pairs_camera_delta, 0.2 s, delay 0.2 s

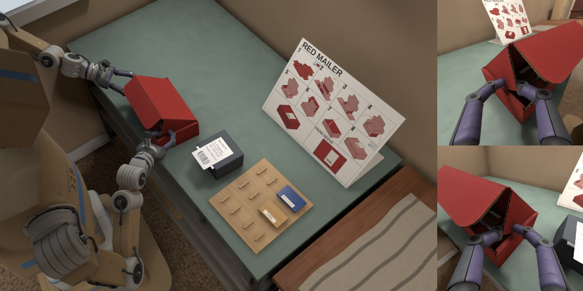R -173 -45 1366, 33 -58 75, 94 27 -20, 5, tips 0 -10 146, 0 12 145. L -284 -207 1467, 94 30 19, -17 85 -51, 6, tips 0 7 145, 0 -15 147. Base. Camera 1985, 0 -53 -84

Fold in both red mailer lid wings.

R: position x=-4 y=-3 z=+6 rotation rx=-0.2 ry=-2.4 rz=-1.3 grip=+23 thumb thumb_x=+0 thumb_y=-13 thumb_z=+0 index index_x=+0 index_y=+11 index_z=+2 | L: position x=+3 y=+9 z=+1 rotation rx=-1.0 ry=+1.0 rz=+3.7 grip=+22 thumb thumb_x=+0 thumb_y=+17 thumb_z=+1 index index_x=+0 index_y=-7 index_z=+0 | base forward=+0 left=+0 turn_left=+0.0
